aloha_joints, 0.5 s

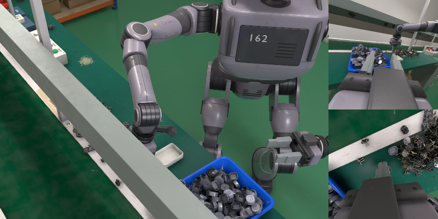R joints 103 42 -118 66 97 -81 78, 549 -404 33, -1 -19 -98, -83 -54 11, 0. L joints 70 35 -90 87 -145 -26 -142, 538 -3 125, 33 -93 14, -94 -34 0, 46. Torso joints 224. Camera 1312 -235 979, -73 -8 -68, -11 99 0
[1.216, 0.612, -1.576, 1.524, -2.528, -0.459, -2.481, 0.49, 1.804, 0.738, -2.065, 1.152, 1.686, -1.416, 1.358, 0.00, 0.224]

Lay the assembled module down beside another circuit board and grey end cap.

[1.216, 0.612, -1.576, 1.524, -2.528, -0.459, -2.481, 0.49, 1.792, 0.738, -2.065, 1.149, 1.682, -1.405, 1.357, 0.00, 0.224]
